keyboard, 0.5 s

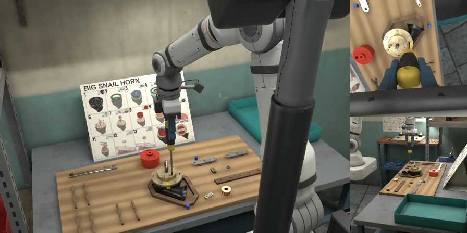R -21 583 929, 2 100 -1, 19 -1 -98, 31. Base. Camera 1704, -1 50 87, 100 1 0

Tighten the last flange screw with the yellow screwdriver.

> d9 q49 x10
